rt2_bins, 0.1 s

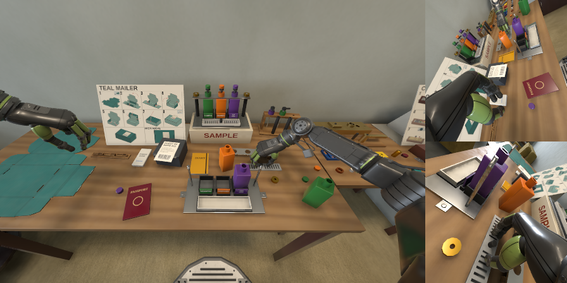R 500 -219 24, 0 3 -100, 1 100 3, 40, tips 15 18 124, 23 73 125, 7 73 125, -10 40 66, -22 39 60. L 399 399 238, 0 0 -100, -47 88 -1, 14, tips 15 -32 124, 23 -61 126, 7 -61 125, -10 -40 66, -21 -39 59. Base. Head 0 43. Camera 105 1 530, 73 0 -68, 0 -100 0

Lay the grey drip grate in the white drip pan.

0 128 128 128 128 128 128 168 128 129 128 128 127 128 128 127 128 128 128 128 128 128 128 128 128 128 128 128 128 218 128 128 128 128 128 128 128 128 128 128 128 128 128 128 128 128 128 128 128 128
